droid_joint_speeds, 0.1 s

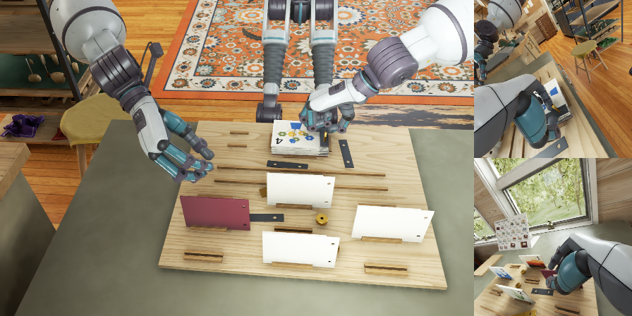R joints 121 60 -102 96 -70 20 -141, 837 -193 174, 0 76 -64, 100 0 -1, 17, tips 21 39 153, 30 76 154, 6 77 154. L joints 125 50 -114 117 105 -35 -36, 592 57 43, 1 -4 -100, -2 100 -4, 6, tips 25 -38 134, 28 -73 136, 9 -56 79. Torso joints 368. Base. Camera 1431 -30 772, -71 -11 -70, -11 99 -5

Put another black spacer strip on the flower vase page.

[0.14, -0.36, -0.40, 0.01, -0.59, -0.35, 0.80, 0.83, 0.000, 0.000, 0.000, 0.000, 0.000, 0.000, 0.000, 0.000, 0.000, -0.08, -0.04, -0.04, -0.04, -0.04, 0.05, -0.01, 0.95, 0.000, 0.042, 0.010, 0.000, -0.028, 0.010, 0.000, 0.000, 0.000, 0.045, 0.000, 0.000, 0.00]
